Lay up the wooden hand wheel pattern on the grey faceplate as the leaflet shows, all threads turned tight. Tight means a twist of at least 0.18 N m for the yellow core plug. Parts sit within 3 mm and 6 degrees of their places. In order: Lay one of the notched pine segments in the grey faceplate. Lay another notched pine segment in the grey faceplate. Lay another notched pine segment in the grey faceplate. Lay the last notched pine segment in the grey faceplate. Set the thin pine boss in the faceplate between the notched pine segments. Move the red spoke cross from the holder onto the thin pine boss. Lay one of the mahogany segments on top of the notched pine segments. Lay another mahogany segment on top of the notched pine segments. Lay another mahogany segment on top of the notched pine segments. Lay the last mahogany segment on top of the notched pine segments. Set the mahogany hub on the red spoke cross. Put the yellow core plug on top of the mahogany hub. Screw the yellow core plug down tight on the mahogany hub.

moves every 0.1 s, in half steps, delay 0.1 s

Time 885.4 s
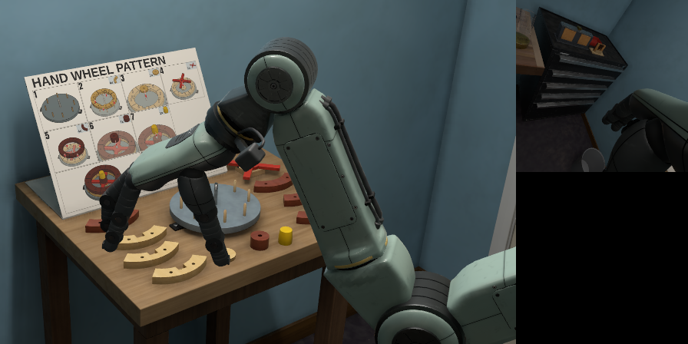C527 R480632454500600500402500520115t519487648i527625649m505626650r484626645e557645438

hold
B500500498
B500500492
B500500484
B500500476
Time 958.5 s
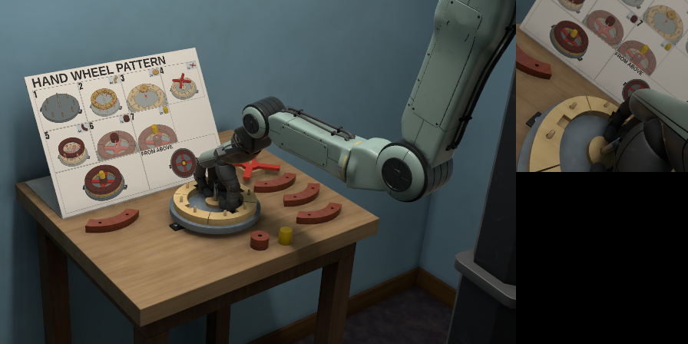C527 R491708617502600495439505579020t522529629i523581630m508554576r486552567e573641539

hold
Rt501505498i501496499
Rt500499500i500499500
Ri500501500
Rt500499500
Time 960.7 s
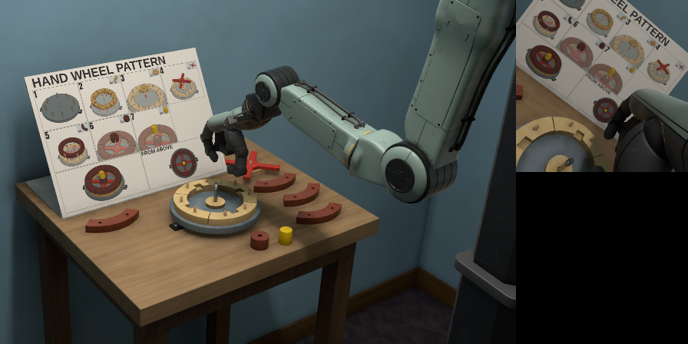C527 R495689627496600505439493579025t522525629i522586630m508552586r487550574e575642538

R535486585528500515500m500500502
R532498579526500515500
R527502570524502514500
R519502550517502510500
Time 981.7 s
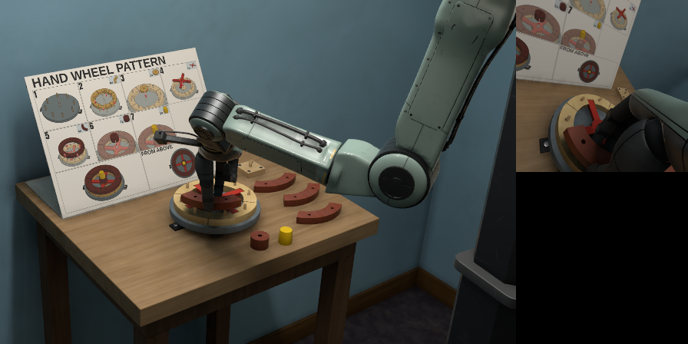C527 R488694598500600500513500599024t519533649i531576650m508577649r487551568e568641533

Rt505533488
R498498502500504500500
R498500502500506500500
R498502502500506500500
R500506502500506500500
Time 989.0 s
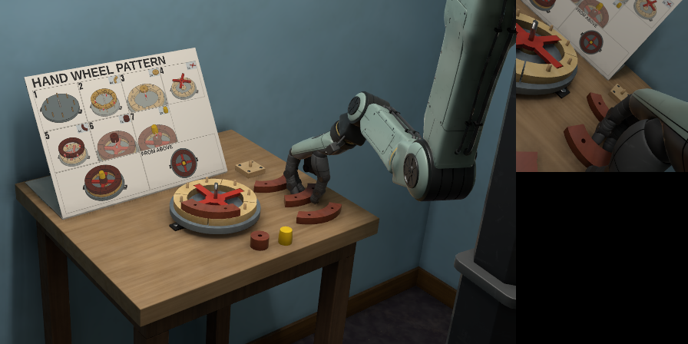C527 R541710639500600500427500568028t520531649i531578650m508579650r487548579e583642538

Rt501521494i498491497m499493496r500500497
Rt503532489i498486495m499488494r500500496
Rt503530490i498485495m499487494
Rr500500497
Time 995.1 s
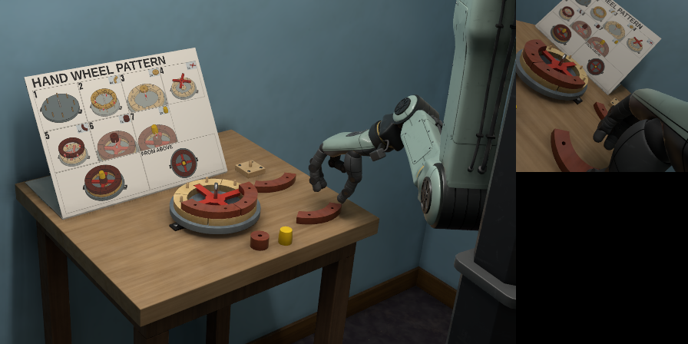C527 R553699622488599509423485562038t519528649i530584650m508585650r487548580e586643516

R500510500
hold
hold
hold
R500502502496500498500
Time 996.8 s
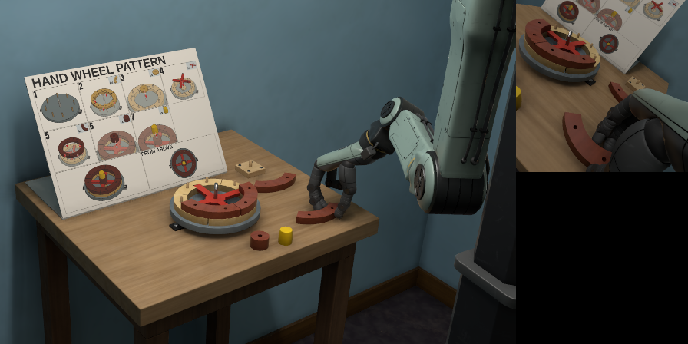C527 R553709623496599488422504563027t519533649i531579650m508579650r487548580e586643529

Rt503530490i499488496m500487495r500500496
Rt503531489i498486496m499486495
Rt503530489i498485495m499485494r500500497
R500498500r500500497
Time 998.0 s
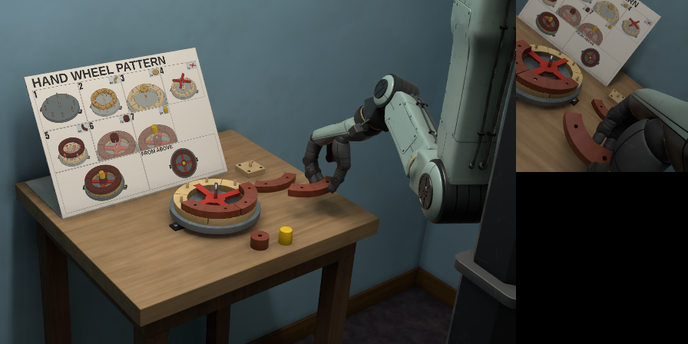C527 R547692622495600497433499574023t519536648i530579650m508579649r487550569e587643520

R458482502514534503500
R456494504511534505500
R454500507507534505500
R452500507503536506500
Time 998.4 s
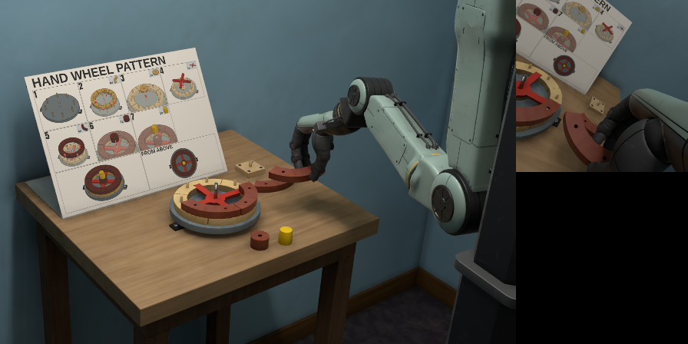C527 R538687623494599510455489589023t519536648i530579650m508579649r487551567e591642514

R453500509499536506500
R455500509498536504500
R454500505498536504500
R454498503496536504500
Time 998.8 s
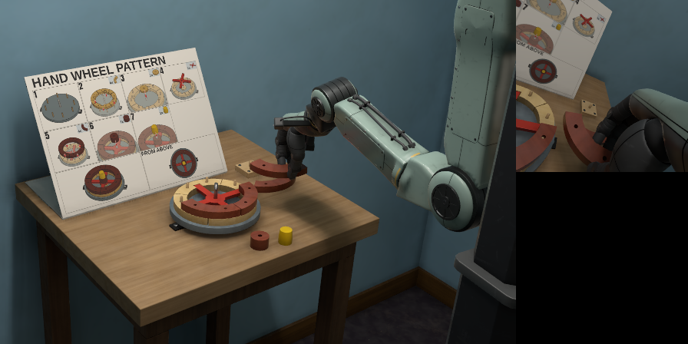C527 R528687625494599511481488597023t519536648i530579650m508579649r487551567e590643519

R456500502496536504500
R454500501498536504500
R456500498498534504500
R455498496496534504500
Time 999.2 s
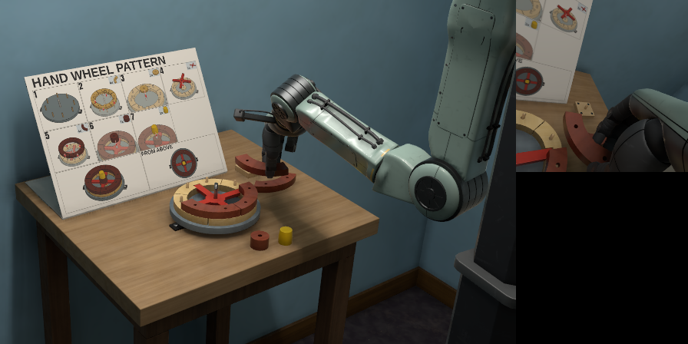C527 R518687625494599512510489599023t519536648i530579650m508579649r487551567e584643528

R455498496496536504500
R455498494496536504500
R457500492496534504500
R457500490496536504500
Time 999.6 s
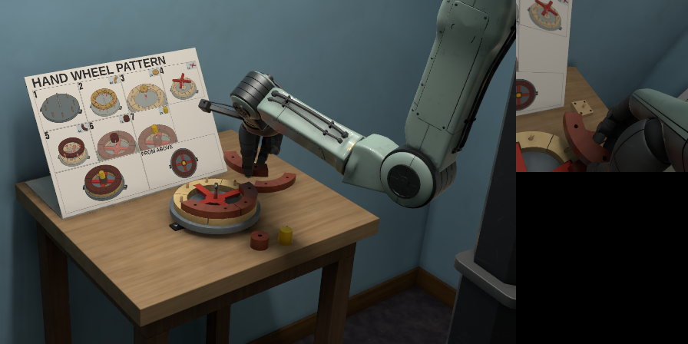C527 R508687624494599512537491593023t519536648i530579650m508579649r487551567e572642536

R457500488496536504500
R457500488496534504500
R456500486496534502500
R456498484496536502500
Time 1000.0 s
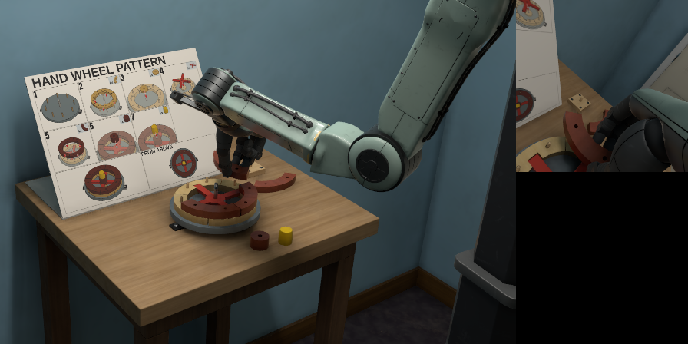C527 R498687622493599512561495579023t519536648i530579650m508579649r487551567e559638542

R456498482496536504500
R458498482496534504500
R458500482496534504500
R458500484496536504500
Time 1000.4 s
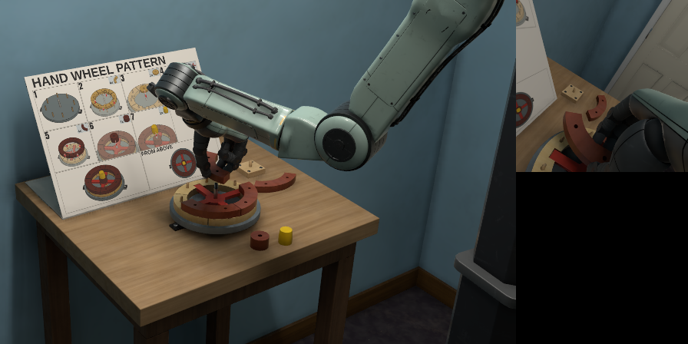C527 R489687618494599512581498559023t519536648i530579650m508579649r487551567e545632548

R456500486496536504500
R457502488496534504500
R461514490496530504500
R467526491496526504500
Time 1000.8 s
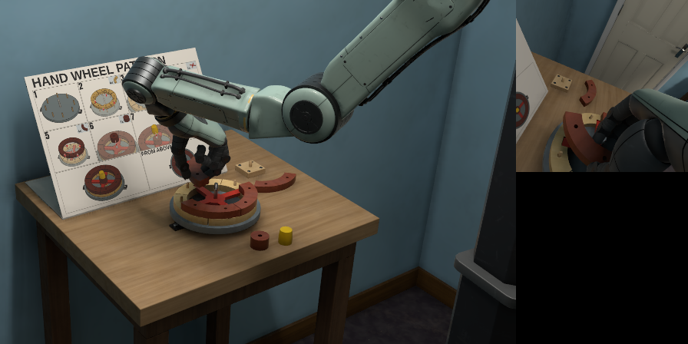C527 R479688615494599512594502535023t519536648i530579650m508579649r487551567e531622554

R475526494496520502500
R486520497498514502500
R494510499
hold
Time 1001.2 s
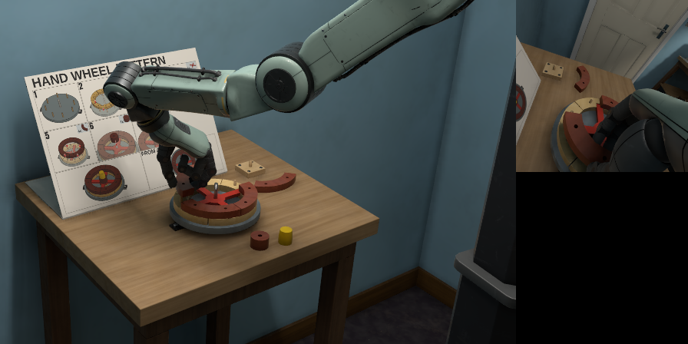C527 R473693613494599512598504519023t519536648i530579650m508579649r487551567e521612559

R500498500
R500500500
hold
hold
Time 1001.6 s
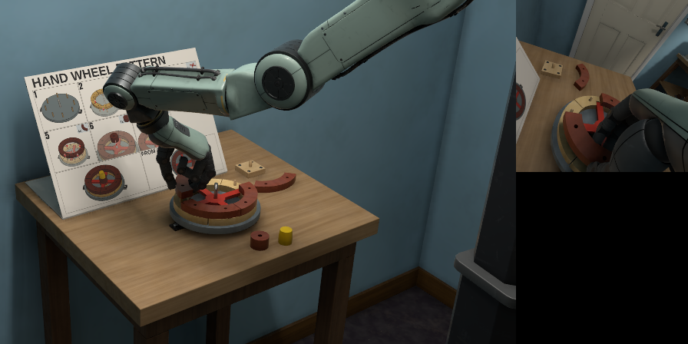C527 R473694613493599511598504519023t519536648i530579650m508579649r487551567e521612559

R498500500500500498500
R498500500500500496500
R498504500
R500510500500500498500
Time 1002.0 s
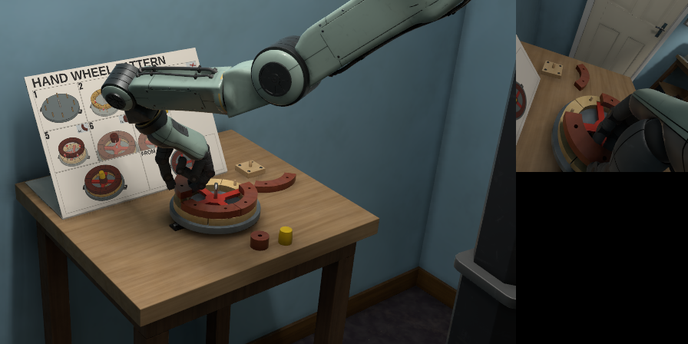C527 R473694613495599511598503519023t519536648i530579650m508579649r487551567e519610559

R498512500
R500514500
R500512500
R500508500
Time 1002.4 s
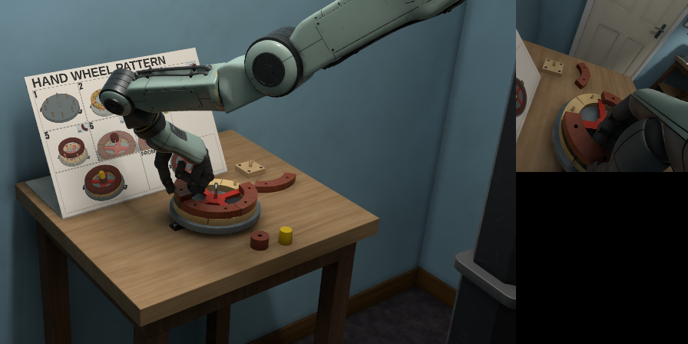C527 R473697613496599511598502519023t519536648i530579650m508579649r487551567e516607560

hold
hold
hold
R500504500
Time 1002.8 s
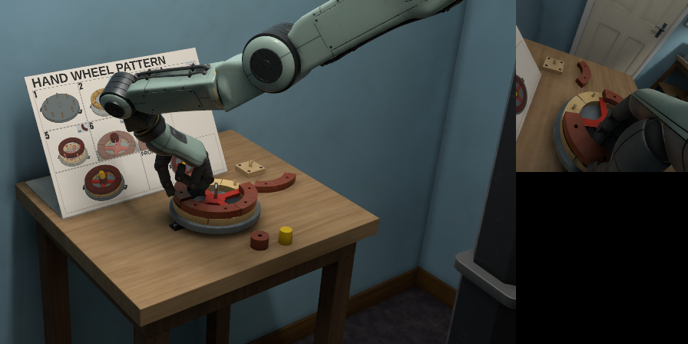C527 R473698613496599511598502519023t520536648i530579650m508579649r487551567e516606561

R500506500
R500506500
R500506500
hold
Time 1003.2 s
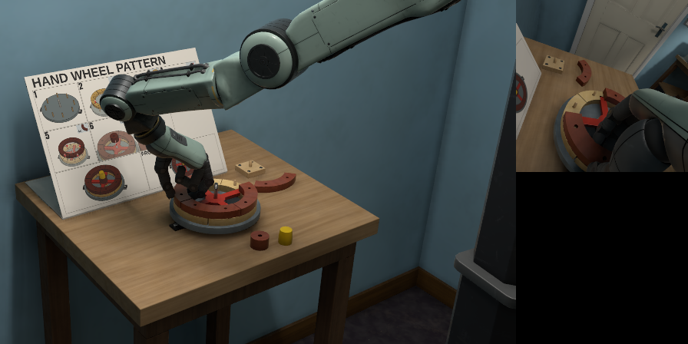C527 R473699613496599511598502519023t520536648i530579650m508579649r487551567e514604561

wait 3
Rt501515496i499492498m499492497
R500500500t500499500i500499500m500499500
Ri500501500m500501500
hold
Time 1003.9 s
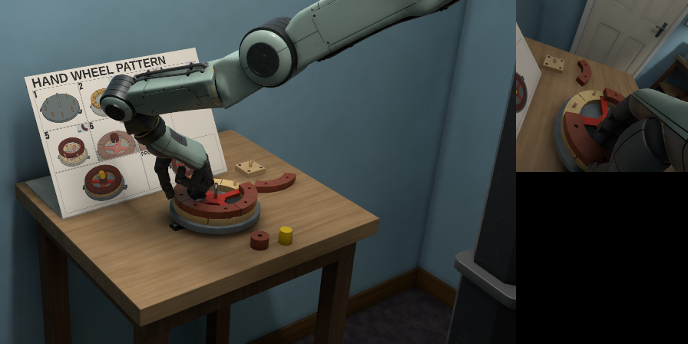C527 R473699613496599511598502519026t519534649i530579650m508579650r487551567e514604562

Rt500501500i500501500m500501500
Rt500500499i500501500m500501500
Rt500496500i500505500m500505500r500500501
Rt500493500i500506500m500506500r500498506
Ri500504500m500503500
Rt500497500i501500500r500499506
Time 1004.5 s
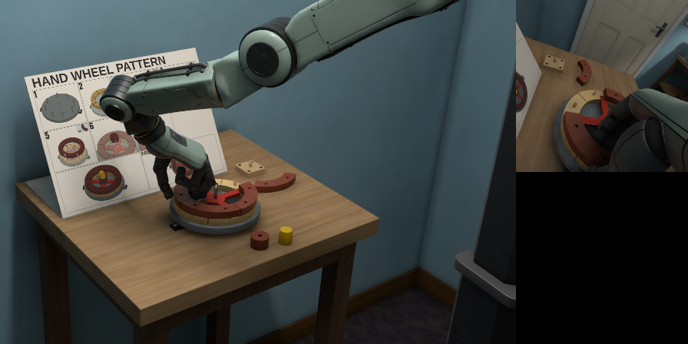C527 R473699613496599511598502519035t519530648i530585650m508584650r487550569e514604562

Ri500498500m500499500r500499507
R500498500i500499500
R500490500r500499504
R502478500r500500502
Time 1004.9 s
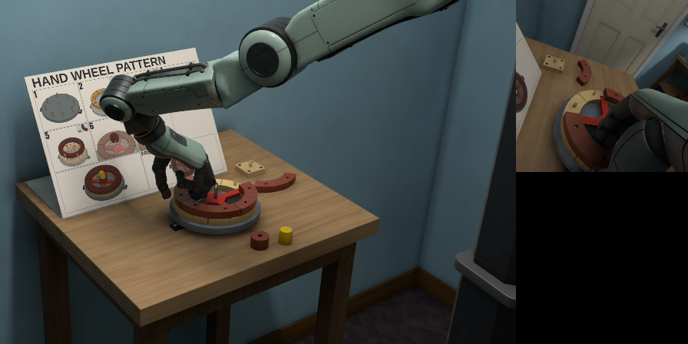C527 R473699613496599511598502519038t519527648i531585650m508585650r487548578e514604562

R504468504502496500500
R509464505504492500500
R511464505506490499500
R517472510512484497500
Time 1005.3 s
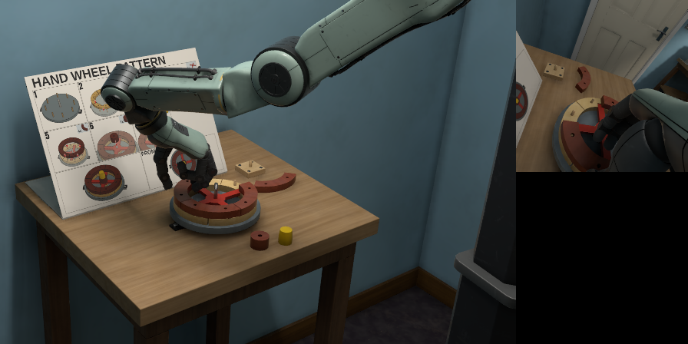C527 R473693614495599512598502522038t519527648i531585650m508584650r487548580e521612558

R526480515518476496500
R530490517522472496500
R532498517523470494500
R532502519521470494500
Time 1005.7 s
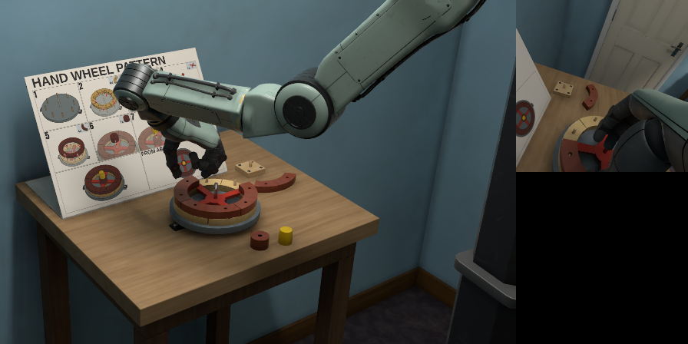C527 R478688617494597523593497537038t519527648i531585650m508584650r487548580e531623552

R532502521519470492500
R532502523517470490500
R532502523513468489500
R535502525509466489500
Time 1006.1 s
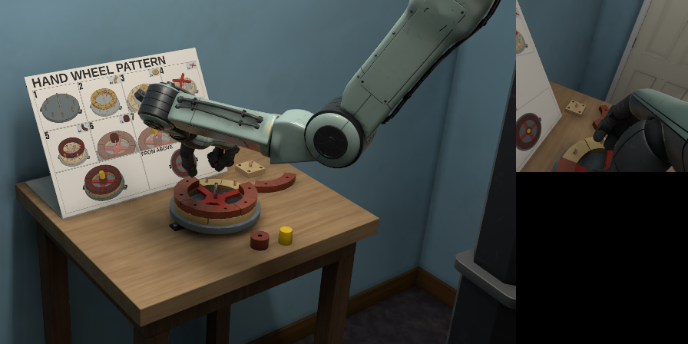C527 R485688622493594534581485556038t519527648i531585650m508584650r487548580e544632545

R535500525507468487500
R535500525505468487500
R535500527503468488500
R535500527503468488500
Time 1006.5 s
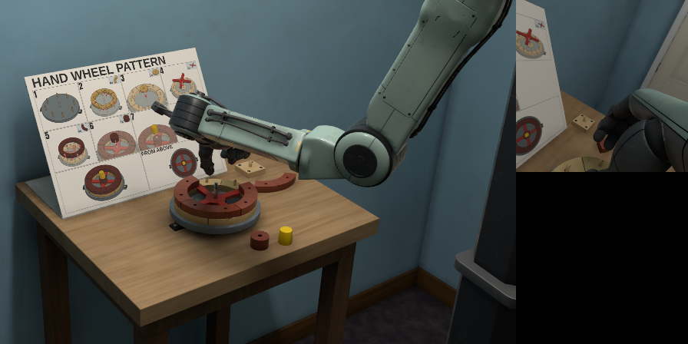C527 R493688628493593537563475574038t519527648i531585650m508584650r487548580e556637541

R535502525505468487500
R535502525505468487500
R535500525503468488500
R535500525503468488500
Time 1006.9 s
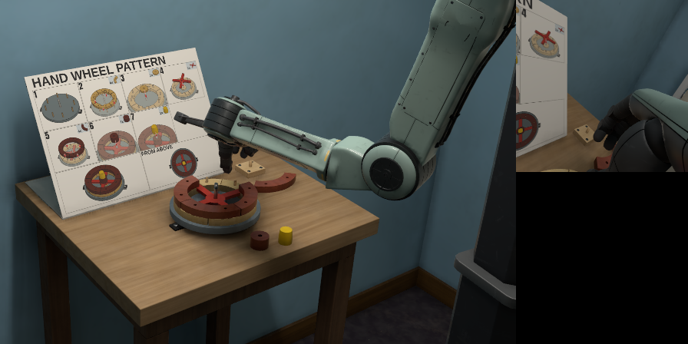C527 R500688634494593537539469586038t519527648i531585650m508584650r487548580e568641538

R535500525505468489500
R535502525505468489500
R535502525503468488500
R535500525503468488500
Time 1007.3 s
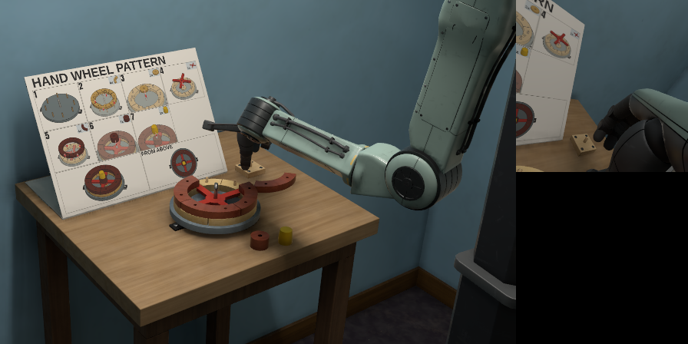C527 R508688640493593537513464592038t519527648i531585650m508584650r487548580e577642533

R535502525503468488500
R535514525503468488500
R533526525505470489500
R528538519503476492500
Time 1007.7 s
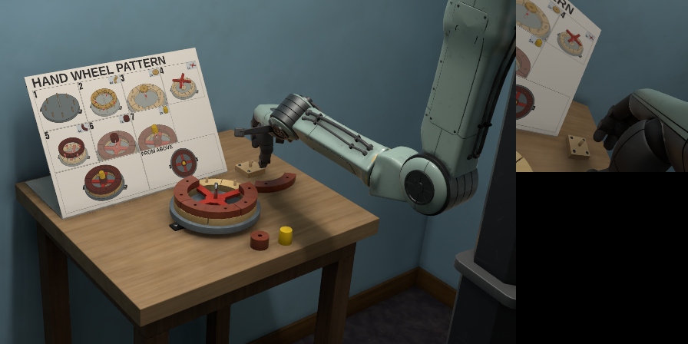C527 R516689645493593536486463592038t519527648i531585650m508584650r487548580e582643530

R522546514501482494500
R511536509502490496500
R504524504502496498500
hold
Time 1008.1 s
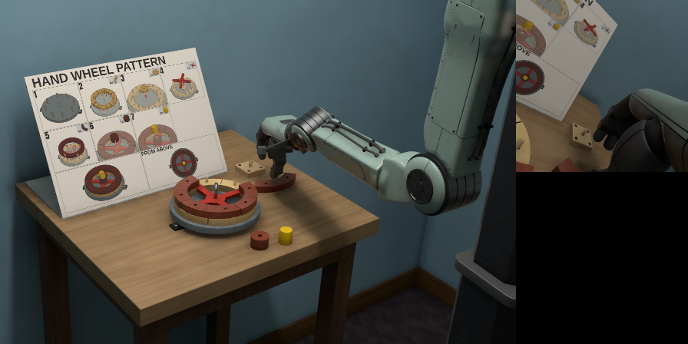C527 R520698649493593537471463588038t519527648i531585650m508584650r487548580e583643530

hold
hold
R500502500
R500502500
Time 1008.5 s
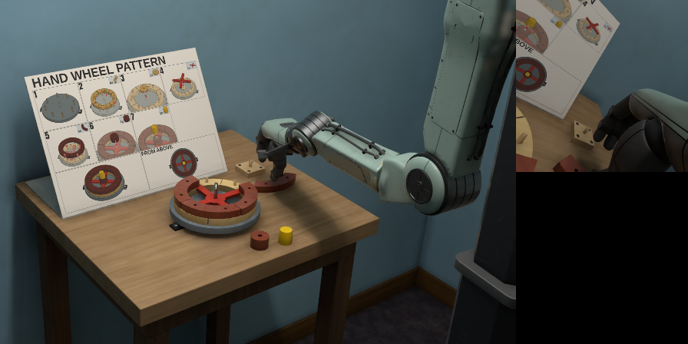C527 R520699649493592538471462588038t519527648i531585650m508584650r487548580e583643530

hold
hold
R500498500496500498500
R500498502489500495500
R498498504481502490500
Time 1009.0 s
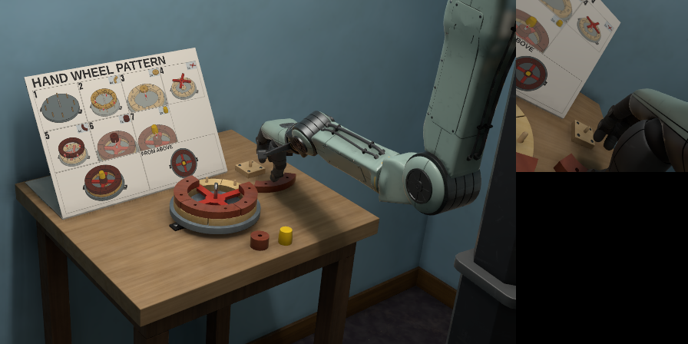C527 R520699649494593536470464588038t519527648i531585650m508584650r487548580e583643531

R497500506473502487500
R495504507470500485500
R497512506470500485500
R496520504472502485500
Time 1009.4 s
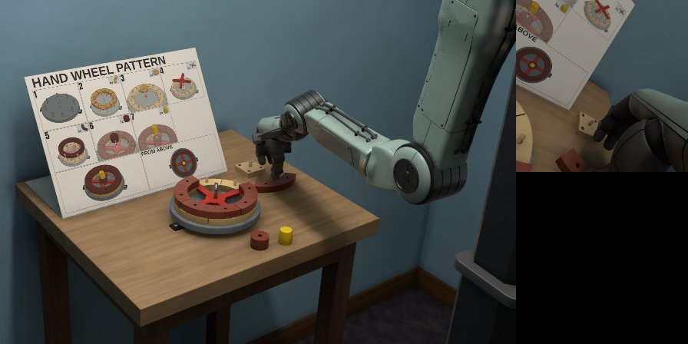C527 R520700649503598519469483593038t519527648i531585650m508584650r487548580e578642538

R496528504475502487500
R498532502483502492500
R498530502492500497500t500501500i500499500m500499500
R500522500t500504500i500496500m500496500
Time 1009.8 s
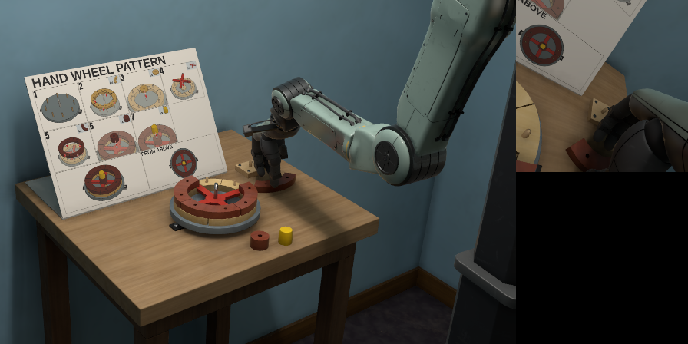C527 R520706649512599501469503595038t519527648i531585650m508584650r487548580e572639548

R500512500500500500500m500496500
R502506498t500504500i500496500m500496500
R500504500t500503500i500496500m500496500
R500502500t500503500i500496500m500496500
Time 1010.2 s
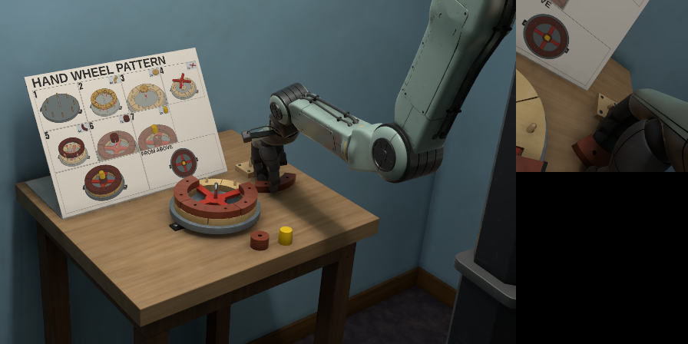C527 R520709649513599500469504595030t519531648i531581650m508580650r487548580e571639549

Rt500498500i500496500m500499500
Rt500499500i501500500
Rt501511498i499496499m500495498r500500498
Rt502525493i499491497m499489496r500500496
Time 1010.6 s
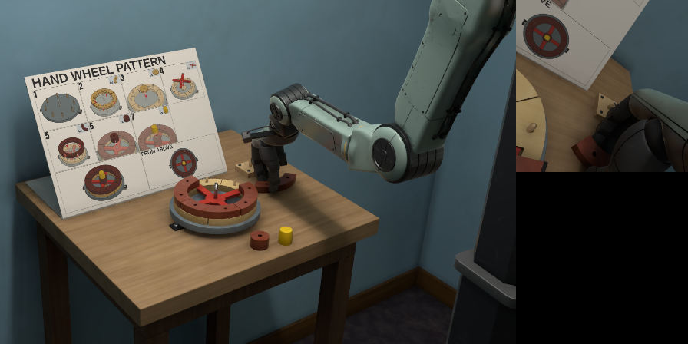C527 R520709649513599500469504595029t519530649i531578650m508578650r487548580e571639549

Rt503531489i498485495m499485494
R500498500t503529490r500500496
R500488500i498484495m499484494r500500497
R500476500r500500497
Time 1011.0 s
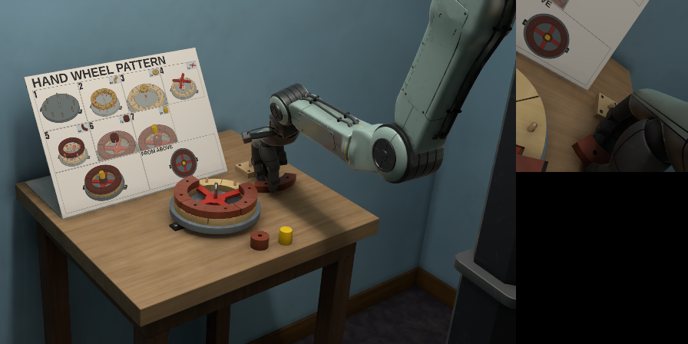C527 R520709649513599500469504595023t520535648i531577650m508578649r487548575e571639549

R498456498500494504500r500501497
R498438496501488508500
R495440494503480512500t502529490i498485495r500501497
R495456494505472514500
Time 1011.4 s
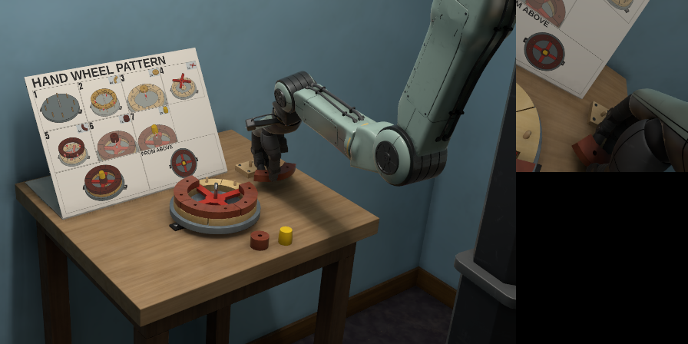C527 R520700649510600501465503593023t520534648i531577650m508577650r487549572e573640547

R495474492506470516500r500501497
R495490492506468516500
R493498493507466513500
R491500493507466511500r500501499
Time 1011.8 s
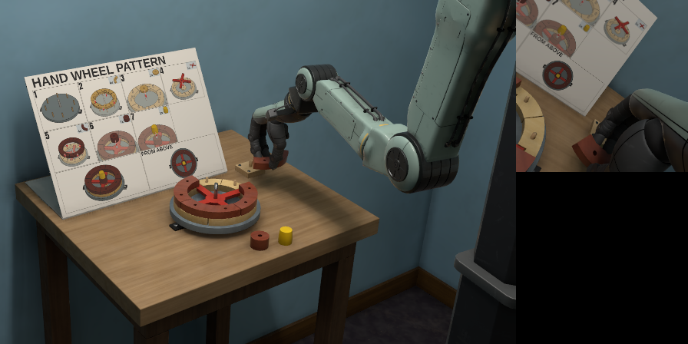C527 R518694647498600506444494583023t519534648i530577649m508577650r487550568e577641544

R491500491505466508500
R489500491504466502500
R487500491504464498500
R489502491502464498500
